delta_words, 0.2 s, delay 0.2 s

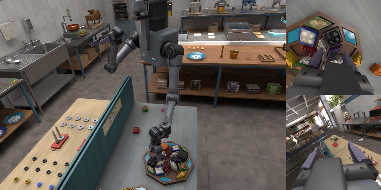R -331 368 1207, -58 8 -81, -77 26 58, 94. L 9 1067 851, 0 100 0, -37 0 93, 65. Base. Camera 1143, -5 55 83, 100 8 0

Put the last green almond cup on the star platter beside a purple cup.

R right 0 L left 14 away 105 ccw 14 B500500500
